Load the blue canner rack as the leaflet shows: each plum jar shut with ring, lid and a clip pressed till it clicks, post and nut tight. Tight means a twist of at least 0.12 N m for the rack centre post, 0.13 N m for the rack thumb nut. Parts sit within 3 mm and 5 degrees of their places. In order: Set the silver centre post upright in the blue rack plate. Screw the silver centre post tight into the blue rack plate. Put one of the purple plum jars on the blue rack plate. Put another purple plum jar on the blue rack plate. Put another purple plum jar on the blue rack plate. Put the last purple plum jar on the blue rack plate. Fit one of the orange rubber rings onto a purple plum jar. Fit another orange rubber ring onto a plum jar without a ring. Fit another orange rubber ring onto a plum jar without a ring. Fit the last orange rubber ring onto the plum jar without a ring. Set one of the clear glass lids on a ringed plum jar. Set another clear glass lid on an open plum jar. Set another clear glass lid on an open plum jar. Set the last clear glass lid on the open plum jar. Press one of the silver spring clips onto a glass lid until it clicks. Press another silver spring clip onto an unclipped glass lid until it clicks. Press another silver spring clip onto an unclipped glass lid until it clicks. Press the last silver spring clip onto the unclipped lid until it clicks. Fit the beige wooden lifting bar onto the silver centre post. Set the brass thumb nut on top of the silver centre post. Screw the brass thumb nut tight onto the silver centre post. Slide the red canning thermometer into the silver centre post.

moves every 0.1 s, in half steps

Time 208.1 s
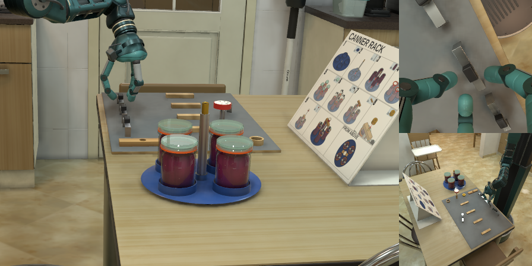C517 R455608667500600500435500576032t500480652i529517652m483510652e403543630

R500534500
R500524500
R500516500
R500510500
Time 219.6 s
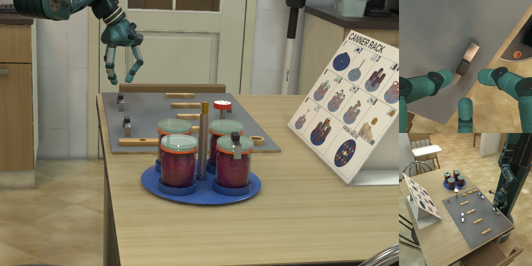C517 R447602695500600500402500483035t500473652i522512653m478513652e408543629

Rt500494500i496497500
hold
hold
hold
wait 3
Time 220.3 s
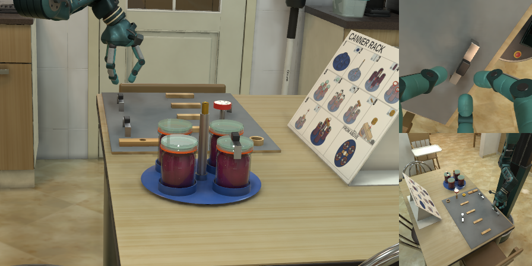C517 R447602695500600500401500483032t500467652i517510653m483510652e408543629

R498522498
R496542499
R496542499
R498534500
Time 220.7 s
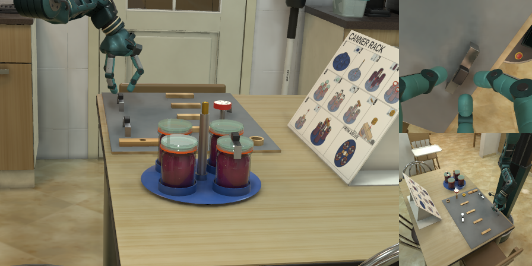C517 R447610695500600500401500483032t500467652i517510653m483510652e408543629

R500524500
R500516500
R500510500
R500506500
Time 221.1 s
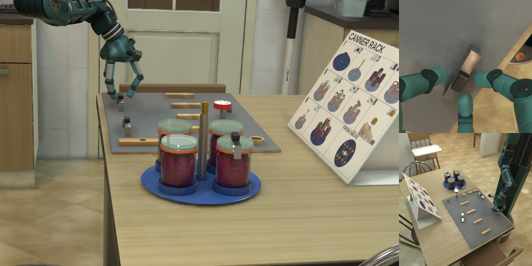C517 R447613695500600500401500483032t500467652i517510653m483510652e408543630

hold
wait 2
Rt500505502i496497500m504497500
hold
Rt500506501i496497500m504497500
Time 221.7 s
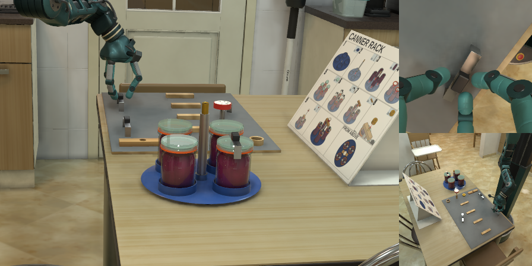C517 R447613695500600500401500483024t500471654i514508653m486508652e408543630

Rt500509499i495497500m504497500
Rt500510499i495497500m504497500
Rt500510498m504498500
Rt500509498i497498499m503498500
